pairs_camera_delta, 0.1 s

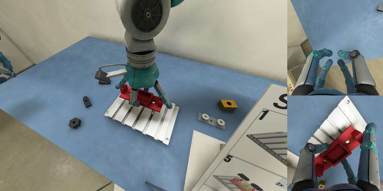R -5 3 320, 0 62 79, 42 -71 56, 42, tips 0 -27 122, 87 0 116, 0 28 123, -87 0 116. L -407 -66 302, -16 16 97, 97 22 12, 21, tips 0 17 123, 18 0 123, 0 -17 123, -18 0 123. Base. Head -6 52. Camera 354, 0 -61 -79

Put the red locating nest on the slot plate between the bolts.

R: position x=+1 y=+2 z=+3 rotation rx=+0.4 ry=+0.0 rz=+0.0 grip=-15 thumb thumb_x=+0 thumb_y=+16 thumb_z=-7 index index_x=-2 index_y=+0 index_z=+1 middle middle_x=+0 middle_y=-24 middle_z=-10 ring ring_x=+1 ring_y=+0 ring_z=+1 | L: position x=+0 y=+0 z=+0 grip=-1 thumb thumb_x=+0 thumb_y=-1 thumb_z=+0 index index_x=+0 index_y=+0 index_z=+0 middle middle_x=+0 middle_y=+0 middle_z=-1 ring ring_x=+0 ring_y=+0 ring_z=+0 | base forward=+0 left=+0 turn_left=+0.0
